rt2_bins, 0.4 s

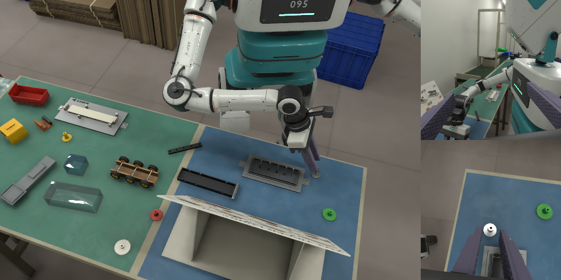R 435 54 63, 18 42 -89, 91 -41 0, 30. L 288 245 482, -10 -99 -10, -98 8 20, 128. Camera 1033 -309 982, -61 5 -79, 7 100 1

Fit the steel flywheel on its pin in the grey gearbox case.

0 133 138 105 128 128 128 195 128 128 128 128 128 128 0
